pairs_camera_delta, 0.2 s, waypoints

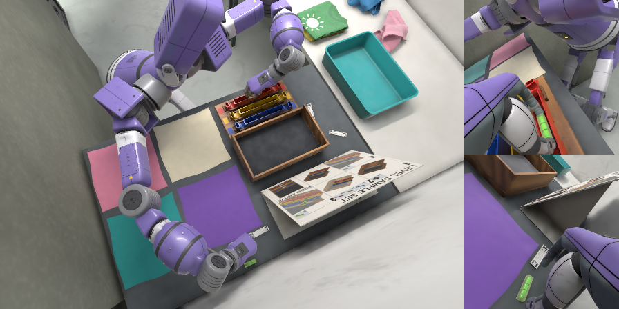R 31 308 826, 1 39 92, 81 -54 22, 35, tips 14 13 124, 14 81 125, 6 43 74, -10 40 66. L 88 -255 1009, -8 25 97, 91 -38 17, 23, tips 15 -20 124, 15 -72 125, 6 -45 63, -10 -43 56. Base. Camera 933, 4 -32 -95

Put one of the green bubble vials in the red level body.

R: position x=+0 y=+0 z=+0 rotation rx=-0.1 ry=+0.0 rz=+0.1 grip=-1 thumb thumb_x=+0 thumb_y=+0 thumb_z=+0 index index_x=+0 index_y=+0 index_z=+0 middle middle_x=+0 middle_y=+0 middle_z=+0 ring ring_x=+0 ring_y=+0 ring_z=+0 | L: position x=+0 y=+3 z=+8 rotation rx=+0.2 ry=-0.1 rz=-0.2 grip=-15 thumb thumb_x=+1 thumb_y=-12 thumb_z=-2 index index_x=+2 index_y=+12 index_z=-3 middle middle_x=+0 middle_y=+0 middle_z=+0 ring ring_x=+0 ring_y=+0 ring_z=+0
